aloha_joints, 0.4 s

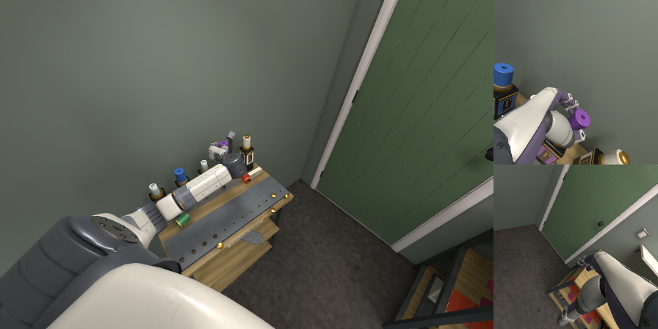R joints -1 142 -33 122 -32 7 163, 427 -456 392, 0 0 -100, 100 0 0, 96, tips 15 -12 123, 21 106 124, 4 106 125, -13 107 122, -28 104 102. L joints 18 37 -22 99 -27 -88 157, 603 472 267, 86 32 -39, 37 -92 7, 32, tips 15 -22 124, 23 -70 126, 6 -70 126, -10 -43 55, -22 -42 51. Torso joints 850. Base. Head 32 44. Camera 120 43 765, 61 38 -69, 53 -85 0
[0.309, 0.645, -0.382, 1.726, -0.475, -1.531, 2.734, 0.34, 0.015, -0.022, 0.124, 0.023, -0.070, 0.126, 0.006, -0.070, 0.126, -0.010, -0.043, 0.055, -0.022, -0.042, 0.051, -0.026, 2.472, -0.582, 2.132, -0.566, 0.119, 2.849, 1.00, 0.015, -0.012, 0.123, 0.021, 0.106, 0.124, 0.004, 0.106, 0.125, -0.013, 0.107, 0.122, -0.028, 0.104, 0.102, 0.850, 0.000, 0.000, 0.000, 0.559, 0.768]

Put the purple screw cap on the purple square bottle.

[0.272, 0.589, -0.348, 1.677, -0.536, -1.470, 2.744, 0.18, 0.017, -0.045, 0.118, 0.022, -0.057, 0.123, 0.005, -0.059, 0.121, -0.010, -0.043, 0.055, -0.022, -0.042, 0.051, -0.025, 2.472, -0.582, 2.132, -0.565, 0.121, 2.849, 1.00, 0.015, -0.012, 0.123, 0.021, 0.106, 0.124, 0.004, 0.106, 0.125, -0.013, 0.107, 0.122, -0.028, 0.104, 0.102, 0.849, 0.000, 0.000, 0.000, 0.558, 0.768]
